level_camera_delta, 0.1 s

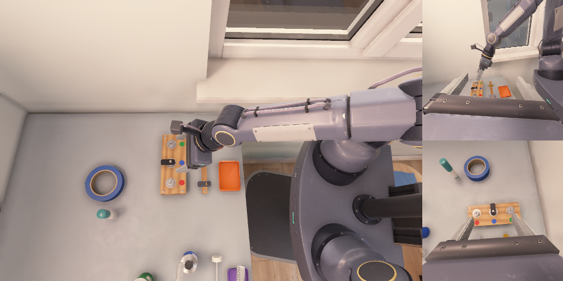R -47 623 185, -52 85 -2, -3 0 100, 86. L 32 502 -89, 8 7 99, 98 18 -9, 110. Camera 762, 6 94 34, 100 -6 0

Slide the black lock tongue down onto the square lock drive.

R503498500500500500524 L500500500500500500500
